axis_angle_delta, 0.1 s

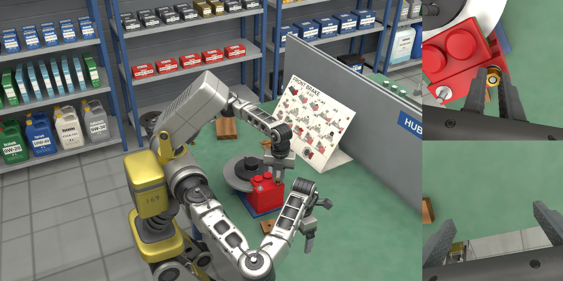R 329 -362 132, 0 -1 -100, -1 -100 1, 100. L 408 -100 147, 0 0 -100, 79 -61 0, 16. Base. Camera -223 -1075 1149, 29 76 -58, 92 -39 -5

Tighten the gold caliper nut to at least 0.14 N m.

right position: 0.0 0.0 0.0
left position: 0.1 0.0 0.0; rotation: 0.00 0.00 -1.00 29.5; gripper: 0.0
base: 0.0 0.0 0.0
